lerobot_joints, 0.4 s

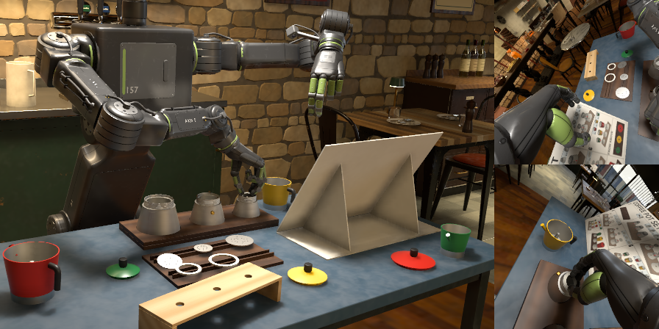R joints 69 1 -98 105 41 -58 46, 298 194 85, 1 3 -100, 36 93 4, 14, tips 15 32 124, 23 61 125, 6 60 125, -10 40 64, -21 39 57. L joints 94 65 -73 103 103 -74 -10, 471 253 332, -1 0 -100, -64 77 1, 63, tips 15 -7 125, 24 -86 125, 7 -86 125, -10 -40 66, -22 -39 60. Torso joints 475. Base. Camera 1501 -795 567, -75 61 -26, 62 78 6
{"right_j1.pos": 69.2, "right_j2.pos": 0.6, "right_j3.pos": -98.4, "right_j4.pos": 105.2, "right_j5.pos": 40.6, "right_j6.pos": -57.7, "right_j7.pos": 46.0, "right_grip.pos": 14, "right_thumb_x.pos": 15.3, "right_thumb_y.pos": 31.7, "right_thumb_z.pos": 123.9, "right_index_x.pos": 23.2, "right_index_y.pos": 60.6, "right_index_z.pos": 124.9, "right_middle_x.pos": 6.4, "right_middle_y.pos": 60.2, "right_middle_z.pos": 124.9, "right_ring_x.pos": -9.7, "right_ring_y.pos": 39.9, "right_ring_z.pos": 63.6, "right_little_x.pos": -21.3, "right_little_y.pos": 39.2, "right_little_z.pos": 57.1, "left_j1.pos": 93.8, "left_j2.pos": 65.5, "left_j3.pos": -72.9, "left_j4.pos": 103.4, "left_j5.pos": 103.4, "left_j6.pos": -73.5, "left_j7.pos": -10.3, "left_grip.pos": 66, "left_thumb_x.pos": 14.9, "left_thumb_y.pos": -7.4, "left_thumb_z.pos": 124.6, "left_index_x.pos": 23.8, "left_index_y.pos": -85.9, "left_index_z.pos": 125.5, "left_middle_x.pos": 6.6, "left_middle_y.pos": -85.8, "left_middle_z.pos": 125.2, "left_ring_x.pos": -9.9, "left_ring_y.pos": -39.9, "left_ring_z.pos": 66.5, "left_little_x.pos": -21.5, "left_little_y.pos": -39.3, "left_little_z.pos": 59.6, "t1.pos": 475.3, "forward.pos": 0.0, "left.pos": 0.0, "turn_left.pos": 0.0}

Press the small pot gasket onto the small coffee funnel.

{"right_j1.pos": 69.0, "right_j2.pos": 0.1, "right_j3.pos": -98.5, "right_j4.pos": 104.6, "right_j5.pos": 40.4, "right_j6.pos": -57.7, "right_j7.pos": 45.9, "right_grip.pos": 16, "right_thumb_x.pos": 14.7, "right_thumb_y.pos": 31.4, "right_thumb_z.pos": 123.9, "right_index_x.pos": 23.2, "right_index_y.pos": 60.7, "right_index_z.pos": 124.8, "right_middle_x.pos": 6.4, "right_middle_y.pos": 62.1, "right_middle_z.pos": 124.8, "right_ring_x.pos": -9.7, "right_ring_y.pos": 39.9, "right_ring_z.pos": 65.2, "right_little_x.pos": -21.1, "right_little_y.pos": 39.2, "right_little_z.pos": 58.7, "left_j1.pos": 93.8, "left_j2.pos": 65.5, "left_j3.pos": -72.9, "left_j4.pos": 103.4, "left_j5.pos": 103.4, "left_j6.pos": -73.5, "left_j7.pos": -10.4, "left_grip.pos": 66, "left_thumb_x.pos": 15.0, "left_thumb_y.pos": -7.2, "left_thumb_z.pos": 124.6, "left_index_x.pos": 23.8, "left_index_y.pos": -86.5, "left_index_z.pos": 125.5, "left_middle_x.pos": 6.6, "left_middle_y.pos": -85.7, "left_middle_z.pos": 125.3, "left_ring_x.pos": -9.9, "left_ring_y.pos": -39.9, "left_ring_z.pos": 66.4, "left_little_x.pos": -20.9, "left_little_y.pos": -39.5, "left_little_z.pos": 59.1, "t1.pos": 475.3, "forward.pos": 0.0, "left.pos": -0.1, "turn_left.pos": 0.0}
